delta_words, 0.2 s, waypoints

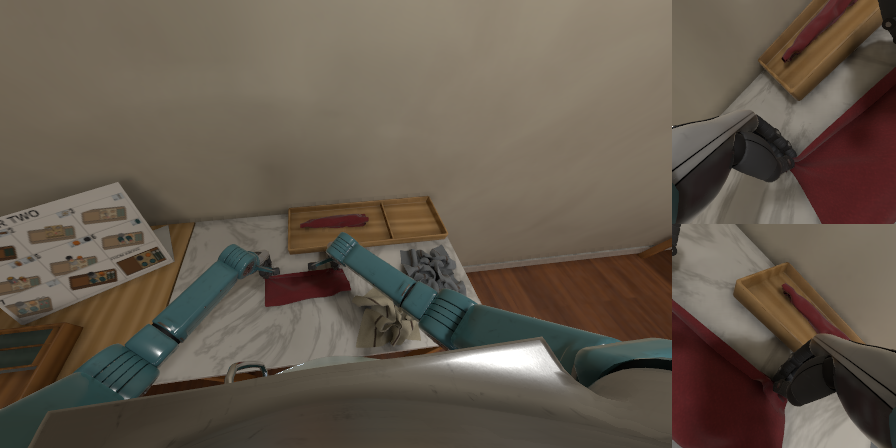R -4 702 355, 2 98 -21, -11 21 97, 0, tips 15 44 122, 20 53 125, 4 52 124. L -232 702 323, 3 98 -21, 11 -21 -97, 0, tips 14 -44 122, 22 -52 125, 5 -54 125. Base. Camera 1563, 0 79 61, 100 0 0

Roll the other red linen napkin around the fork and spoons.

R away 1t502507498i500494498m500501500 L away 1t502494498i498506497m500503498 B500500500
